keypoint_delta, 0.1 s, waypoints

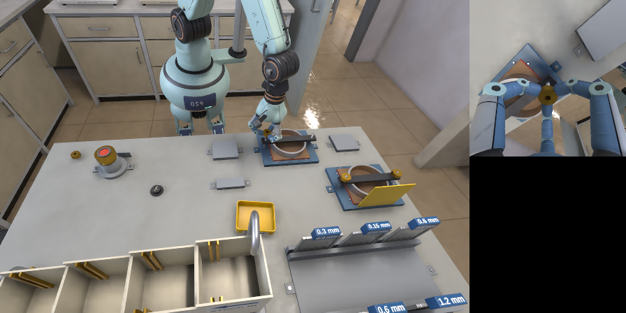R 131 557 570, 0 100 0, -44 0 90, 21, tips 0 -19 131, 17 8 131, -16 8 131. Base. Camera 1457, 3 76 64, 100 -4 0

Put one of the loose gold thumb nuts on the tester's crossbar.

R502509502493500512506500486t500506496i490495493m510496494 B500500500
